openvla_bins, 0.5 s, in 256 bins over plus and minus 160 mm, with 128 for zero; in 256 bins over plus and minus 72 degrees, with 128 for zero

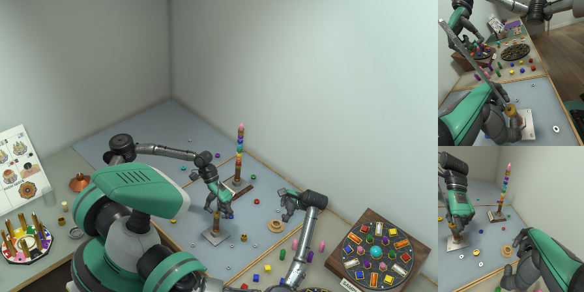R 223 235 1742, -35 71 61, 3 -64 76, 24, tips 17 20 106, 17 74 108, 6 44 74, -10 40 66, -21 40 59. L -9 263 1843, -19 90 39, -88 -33 33, 21, tips 17 -22 106, 17 -72 108, 6 -44 72, -10 -40 62, -21 -38 57. Base. Camera 2257, 4 -77 -64

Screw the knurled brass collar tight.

128 128 128 128 128 128 65 128 128 128 128 128 128 128 128 128 128 128 128 128 128 128 129 128 130 132 59 71 54 128 128 128 128 128 128 128 128 128 128 128 130 128 128 130 128 128 128
